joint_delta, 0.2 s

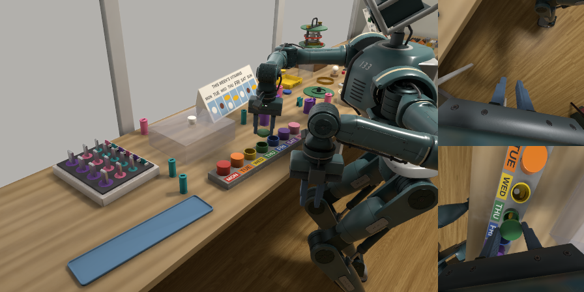R joints 88 0 -84 82 -93 96 -4, 421 83 102, 0 -1 -100, 100 -7 1, 44. L joints 88 102 -77 109 -86 101 -84, 299 521 152, 1 0 -100, -100 2 -1, 21. Torso joints 300. Base. Camera 413 1218 685, 13 -86 -50, -99 -15 0

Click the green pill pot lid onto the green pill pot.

R498491498487496494495489
